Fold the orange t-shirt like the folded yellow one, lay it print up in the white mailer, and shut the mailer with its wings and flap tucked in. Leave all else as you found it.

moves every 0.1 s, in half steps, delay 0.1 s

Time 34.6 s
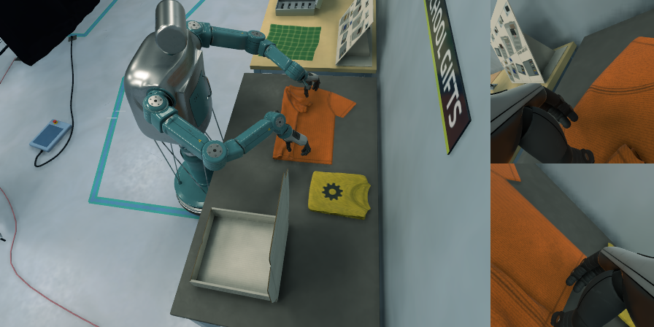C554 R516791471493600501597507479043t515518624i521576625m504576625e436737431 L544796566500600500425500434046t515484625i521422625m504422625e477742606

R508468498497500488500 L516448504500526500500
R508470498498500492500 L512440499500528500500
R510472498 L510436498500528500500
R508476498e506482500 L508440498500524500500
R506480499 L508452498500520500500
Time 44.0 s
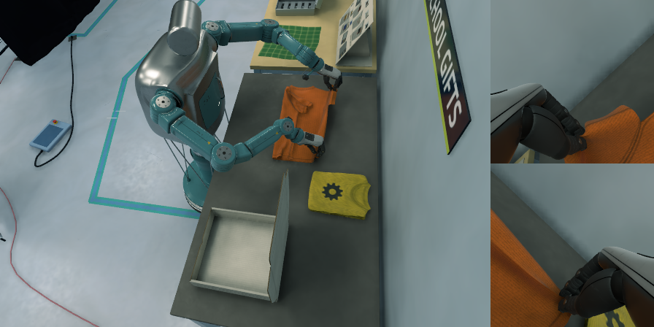C554 R537793467520598496596480479000t514537626i521550626m504550627e444743433 L566780549519598496404519521000t514465625i521451625m505452625e495739619

R494498501500500498500 L486494503
hold
hold
hold
hold
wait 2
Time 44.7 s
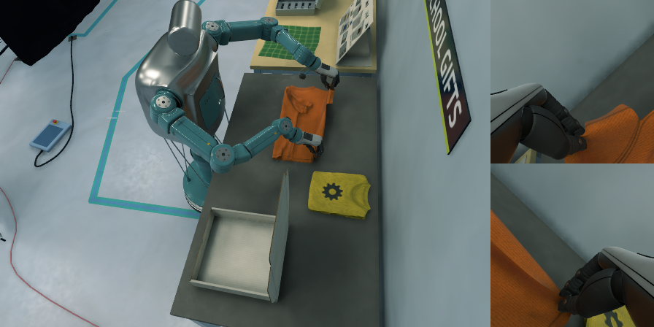C554 R537793467520598496596479479000t514537626i521550626m504550627e443743432 L564779550519598496404520521000t514465625i521451625m505452625e494738621

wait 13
R498492499500500498500 L490494502500500498500
R496486499499500496500e496490493 L480488503499500496500
R492480500498500492500e495490489 L470486505499500494500
R488480503498500492500 L463486509498500492500
R484490502498500492500 L459494508498502492500
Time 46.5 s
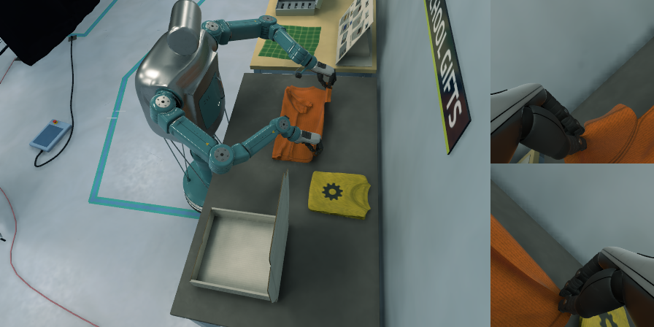C554 R535789467524597495595475479000t514537626i521550626m504550627e442742431 L560777551523597495405523521000t514465625i521451625m505452625e493738624

R482496502498500490500 L457498509498504492500
R478502503498500490500 L457506509498504492500
R476502504498500490500 L459512508498506492500
R476504504498500490500 L459518508498506492500
R477506506498500490500 L459520508498506492500
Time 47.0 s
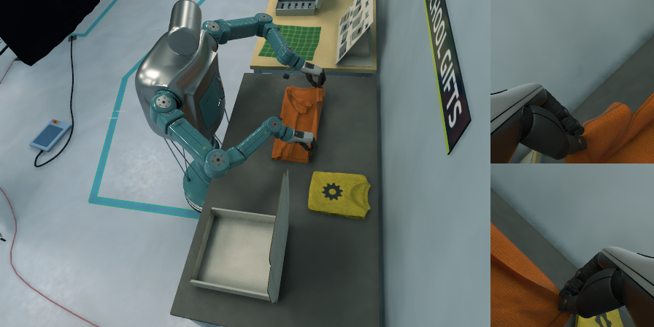C554 R530788468533594493592466480000t514537626i521550626m504550627e438744427 L549777553530595492408531524000t514465625i521451625m505452625e488739632

R478508503498500490500 L463522507498506492500
R478512503498500492500 L465526507498506492500
R481516505498500492500 L469530508498506492500
R483516504498500492500 L469534508498506492500
R484518504498500492500 L471534507496506493500
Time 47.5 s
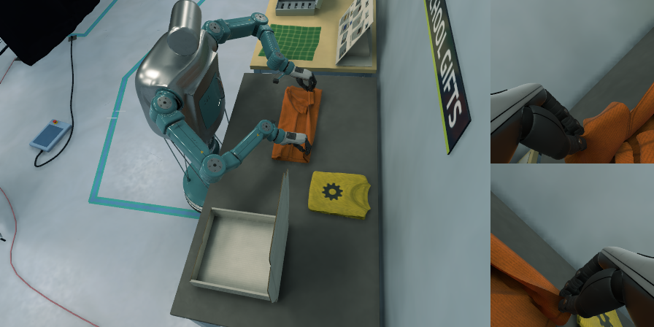C554 R525792469541591491589458481000t514538626i521550626m504550627e432750425 L539785555537592488412539529000t514465625i521451625m505452625e480742639

R486518503498500492500e489512499 L473534507496506493500e483506515
R486520503498500492500 L475534506499506494500
R488520501499500494500 L475536506499506494500
R490520502499500494500 L477534506497506495500
R490518502499500494500 L483530504497506495500
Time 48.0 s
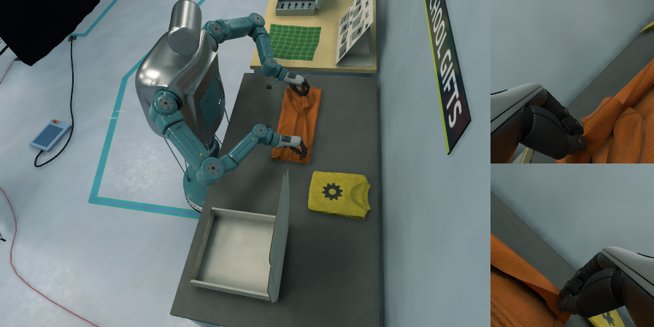C554 R521797470547588489586452482000t514538626i521550626m504550627e429754425 L532794557542589484417545532000t514465625i521451625m505452625e476745642

R494514501 L488522503499504496500
R496510499500500498500 L492516502500502498500
hold
R500502500
hold
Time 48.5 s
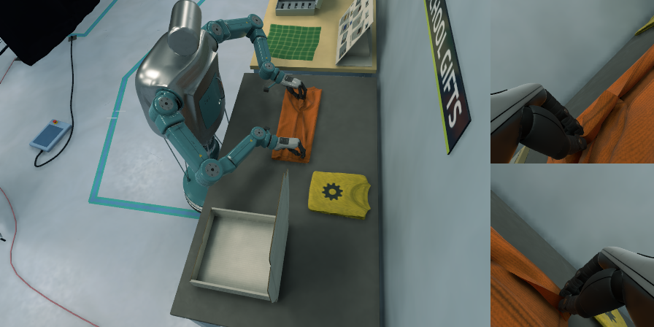C554 R521799470549587489585450482000t514538626i521550626m504550627e428756426 L530798557543588482418547533000t514465625i521451625m505452625e474746643

hold
R502494500
R506488499500500502500 L502498500502500501500
R514482499501500506500 L502498500503500503500
R520480497501500506500 L502498500501500506500
R524484496502500508500 L504498499502500508500
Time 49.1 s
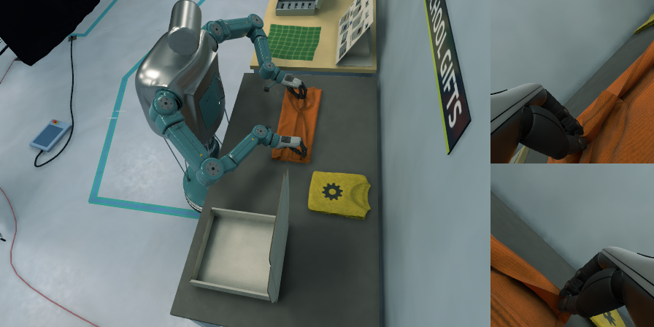C554 R523795470546588490586453481000t514538626i521550626m504550627e430753426 L530797557541590483417544534000t514465625i521451625m505452625e475746643

R526490496502500508500 L504498499504500507500
R528496495502500508500e522482507 L504498499503500505500
R527502493502500508500 L504500499501500506500
R521510495502500510500 L502502501502500508500
R512516497503500512500 L500500500504500509500
